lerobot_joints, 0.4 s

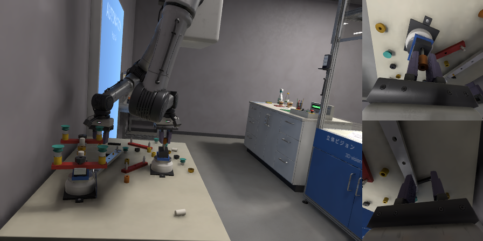R joints 25 32 -77 93 33 -71 -11, 331 -139 99, 0 0 -100, 97 -24 0, 33. L joints 15 12 -105 108 12 -92 25, 51 -32 148, 0 0 -100, 98 18 0, 19. Torso joints 693. Base. Camera 134 1086 439, -13 -98 -18, -99 11 10
{"right_j1.pos": 25.4, "right_j2.pos": 31.6, "right_j3.pos": -77.3, "right_j4.pos": 93.3, "right_j5.pos": 33.4, "right_j6.pos": -71.2, "right_j7.pos": -10.7, "right_grip.pos": 36, "left_j1.pos": 15.1, "left_j2.pos": 12.4, "left_j3.pos": -104.6, "left_j4.pos": 107.9, "left_j5.pos": 11.5, "left_j6.pos": -92.2, "left_j7.pos": 25.0, "left_grip.pos": 20, "t1.pos": 692.6, "forward.pos": 0.0, "left.pos": 0.0, "turn_left.pos": 0.0}

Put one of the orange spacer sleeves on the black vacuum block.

{"right_j1.pos": 25.4, "right_j2.pos": 31.6, "right_j3.pos": -77.3, "right_j4.pos": 93.3, "right_j5.pos": 33.3, "right_j6.pos": -71.2, "right_j7.pos": -10.7, "right_grip.pos": 36, "left_j1.pos": 14.9, "left_j2.pos": 12.0, "left_j3.pos": -105.6, "left_j4.pos": 101.8, "left_j5.pos": 11.1, "left_j6.pos": -86.4, "left_j7.pos": 24.9, "left_grip.pos": 0, "t1.pos": 692.8, "forward.pos": 0.0, "left.pos": 0.0, "turn_left.pos": 0.0}
